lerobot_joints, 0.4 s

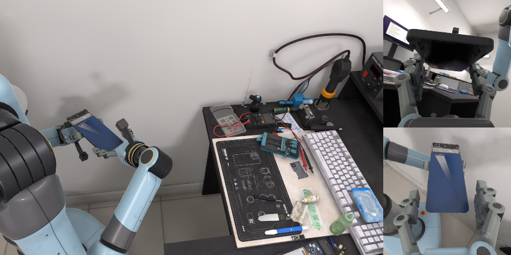R joints -13 19 126 81 -84 115, 299 -94 897, 8 90 -42, 100 -9 -1, 85. L joints -5 -8 69 121 -100 -100, 304 0 871, 10 -76 64, -97 7 24, 71. Torso joints 438. Camera -21 -603 1656, 53 35 -77, 60 -80 5
{"right_j1.pos": -12.6, "right_j2.pos": 19.0, "right_j3.pos": 125.5, "right_j4.pos": 80.6, "right_j5.pos": -83.9, "right_j6.pos": 114.6, "right_grip.pos": 82, "left_j1.pos": -5.3, "left_j2.pos": -7.9, "left_j3.pos": 69.4, "left_j4.pos": 120.9, "left_j5.pos": -100.1, "left_j6.pos": -100.2, "left_grip.pos": 68, "t1.pos": 438.4}

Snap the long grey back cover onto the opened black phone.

{"right_j1.pos": -12.5, "right_j2.pos": 18.1, "right_j3.pos": 124.7, "right_j4.pos": 79.9, "right_j5.pos": -85.0, "right_j6.pos": 114.0, "right_grip.pos": 82, "left_j1.pos": -5.3, "left_j2.pos": -8.0, "left_j3.pos": 69.5, "left_j4.pos": 120.9, "left_j5.pos": -100.1, "left_j6.pos": -100.2, "left_grip.pos": 54, "t1.pos": 438.4}
